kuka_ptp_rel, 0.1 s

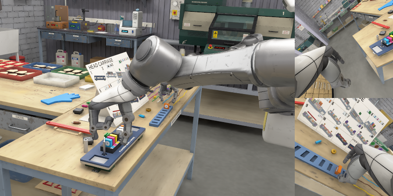R joints 66 77 -84 121 43 -52 74, 635 -301 62, 0 0 -100, 100 10 0, 26, tips 14 21 134, 16 80 135, 7 47 80, -11 43 71. L joints 73 128 -79 141 73 -49 58, 433 510 229, 0 0 -100, -97 -24 0, 37, tips 13 -14 134, 16 -88 136, 7 -47 80, -11 -43 71. Torso joints 689. Base. Camera 54 1060 551, 43 -85 -31, -88 -47 5

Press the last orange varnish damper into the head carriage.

R: PTP_REL {A1 -0.58, A2 -0.41, A3 -0.03, A4 -0.42, A5 -0.70, A6 0.23, A7 0.23}
R: GRIP(20.0)
R: SET_thumb({thumb_x 0.0, thumb_y 1.0, thumb_z 0.0})
R: SET_index({index_x -1.0, index_y -2.0, index_z 0.0})
L: GRIP(37.3)
